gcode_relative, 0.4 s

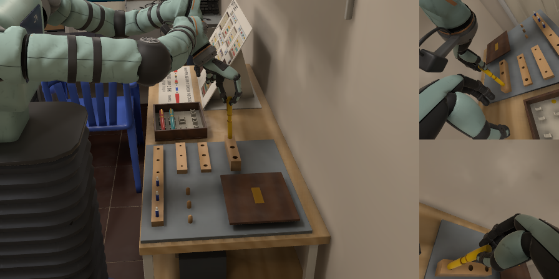R 548 44 153, 7 -3 -100, 84 -53 7, 6, tips 12 31 104, 20 49 105, 5 48 105. L 494 176 168, 0 1 -100, -50 87 0, 44, tips 13 -11 105, 20 -67 106, 5 -67 105. Base. Camera 392 -1082 661, 8 87 -48, 100 -9 0

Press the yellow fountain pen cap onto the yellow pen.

T1 G91 G1 X-0.3 Y0.1 Z-20.2 A0.0 B0.0 C0.0 S0.0
